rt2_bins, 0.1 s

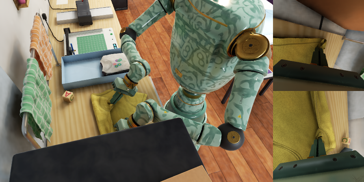R 512 -4 30, 65 -4 -76, 75 -16 64, 3. L 586 200 30, 65 -5 -76, 74 -16 65, 3. Base. Camera 678 562 795, -29 -57 -76, -90 44 1

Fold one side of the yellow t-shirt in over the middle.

0 128 128 128 128 128 128 253 128 128 128 128 128 128 255 128 128 128
